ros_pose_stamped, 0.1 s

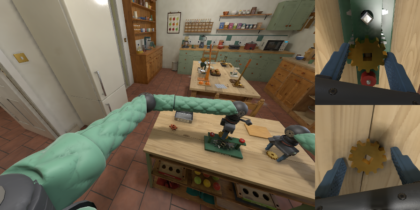R 746 -583 821, 0 0 -100, 92 39 0, 70. L 712 -248 934, -1 0 -100, -97 23 1, 55. Base. Camera 148 19 1500, 77 25 -58, 31 -95 -1
right_pose: {position: {x: 0.7460, y: -0.5833, z: 0.8205}, orientation: {x: -0.553, y: -0.833, z: 0.001, w: 0.000}}
right_gripper: {position: 0.0700}
left_pose: {position: {x: 0.7124, y: -0.2479, z: 0.9336}, orientation: {x: 0.620, y: -0.785, z: -0.002, w: 0.001}}
left_gripper: {position: 0.0553}
base: {forward: 0.0000, left: 0.0000, turn_left: 0.000}

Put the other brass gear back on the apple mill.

right_pose: {position: {x: 0.7457, y: -0.5834, z: 0.8135}, orientation: {x: -0.553, y: -0.833, z: 0.001, w: -0.001}}
left_pose: {position: {x: 0.7118, y: -0.2472, z: 0.9200}, orientation: {x: 0.619, y: -0.785, z: -0.002, w: 0.001}}
left_gripper: {position: 0.0453}
